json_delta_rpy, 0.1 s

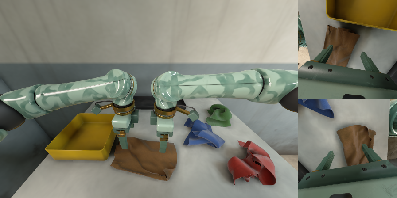R 472 -51 920, 0 0 -100, -100 8 0, 88. L 484 80 921, -1 0 -100, 100 -8 -1, 88. Base. Head 0 32. Camera 226 0 1243, 85 0 -52, 0 -100 0

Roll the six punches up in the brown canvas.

{"right": {"position": {"x": -3.2, "y": 1.4, "z": -6.5}}, "left": {"position": {"x": -3.3, "y": -2.2, "z": -5.6}, "rotation": {"roll": 0.0, "pitch": -0.5, "yaw": 0.0}}}
